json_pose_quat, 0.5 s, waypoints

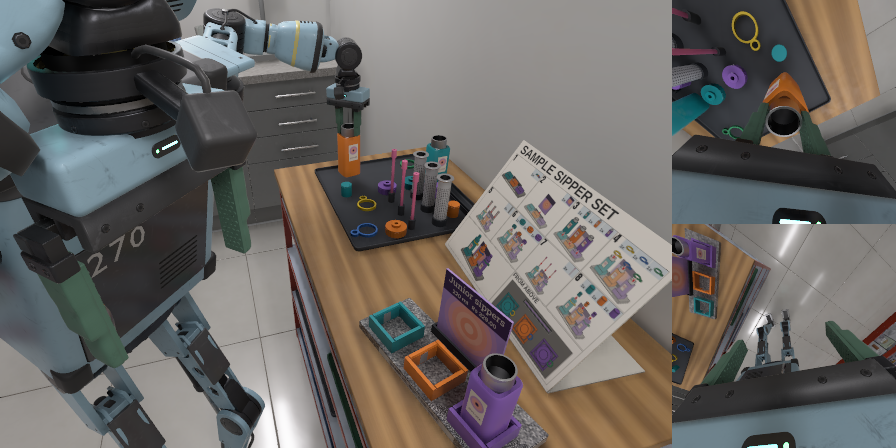R 395 -174 459, 0 0 -100, 0 -100 0, 110. L 70 716 178, 1 0 -100, -100 3 -1, 43. Base. Camera 598 -313 658, -40 71 -57, 88 47 -2
{"right": {"position": [0.395, -0.174, 0.459], "rotation": [0.000, -1.000, 0.000, -0.001], "gripper": 0.110}, "left": {"position": [0.070, 0.716, 0.178], "rotation": [0.005, -0.698, 0.716, -0.003], "gripper": 0.043}, "base": [0.000, 0.000, 0.000]}

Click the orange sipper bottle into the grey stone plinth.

{"right": {"position": [0.395, -0.174, 0.458]}, "left": {"position": [0.224, 0.593, 0.196], "rotation": [0.004, -0.558, 0.830, -0.005], "gripper": 0.033}}
